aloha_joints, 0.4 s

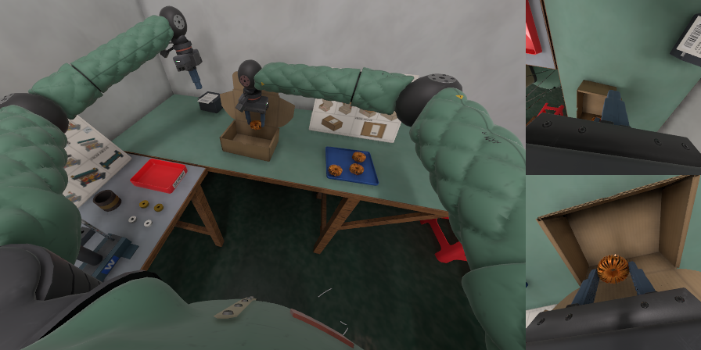R joints 92 7 -93 83 -98 86 -97, 811 204 124, 16 -2 -99, 10 99 -1, 53. L joints 83 56 -68 84 94 -102 -67, 856 468 240, -2 -18 -98, 100 -9 0, 0. Torso joints 594. Base. Camera 142 23 551, 65 14 -75, 22 -98 0
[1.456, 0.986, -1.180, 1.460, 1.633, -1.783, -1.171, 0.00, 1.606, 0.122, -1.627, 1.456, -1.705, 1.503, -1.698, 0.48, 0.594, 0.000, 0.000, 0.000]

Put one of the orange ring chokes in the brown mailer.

[1.457, 0.984, -1.180, 1.461, 1.633, -1.784, -1.168, 0.00, 1.560, -0.009, -1.654, 1.295, -1.738, 1.457, -1.720, 0.39, 0.594, 0.000, 0.000, 0.000]
